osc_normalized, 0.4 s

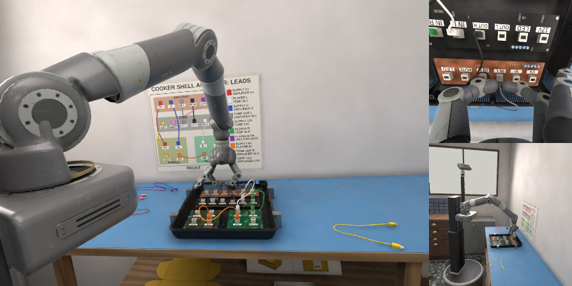R 719 44 57, -1 4 -100, -37 93 4, 7, tips 0 -17 157, 30 118 163, 0 14 159, -30 118 163. Base. Camera -128 -424 437, 85 50 -19, 49 -87 -8

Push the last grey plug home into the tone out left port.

[-0.035, -0.016, 0.172, -0.038, -0.022, -0.013, 0.62, 0.000, -0.054, 0.005, 0.000, 0.015, -0.011, 0.000, 0.043, -0.002, 0.000, -0.008, 0.005, 0.000, 0.000, 0.000]
